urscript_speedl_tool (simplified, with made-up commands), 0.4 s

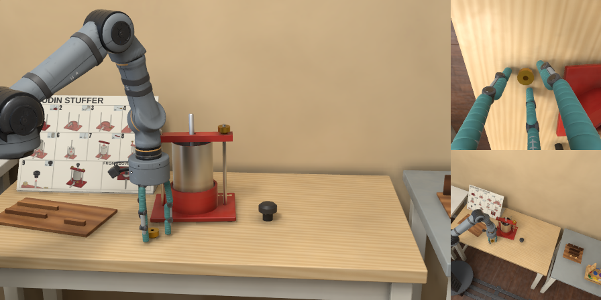R -194 704 1497, 0 100 -1, -62 1 78, 60. Base. Camera 723, 0 31 95, 100 1 0

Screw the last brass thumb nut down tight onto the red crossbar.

speedl(in_tool([0.002, -0.001, 0.002, 0.00, 0.00, 0.00]), a=5)
rq_move(205)
set_base([0.000, 0.000, 0.000])
